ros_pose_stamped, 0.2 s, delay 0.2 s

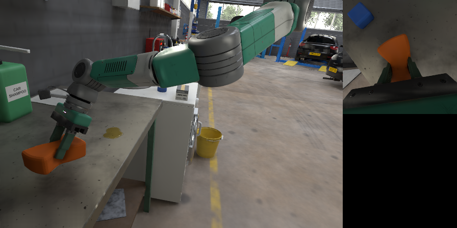R 571 290 960, 26 45 -85, 86 -51 0, 38. Base. Camera 217 728 1298, 11 -92 -38, -98 -16 9
pose: {position: {x: 0.5714, y: 0.2897, z: 0.9605}, orientation: {x: -0.836, y: -0.478, z: -0.233, w: 0.136}}
gripper: {position: 0.0381}
base: {forward: 0.0000, left: 0.0000, turn_left: 0.000}

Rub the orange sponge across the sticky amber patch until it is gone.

pose: {position: {x: 0.5693, y: 0.2794, z: 0.9603}, orientation: {x: -0.844, y: -0.463, z: -0.234, w: 0.131}}
gripper: {position: 0.0362}
base: {forward: 0.0000, left: -0.0002, turn_left: 0.000}
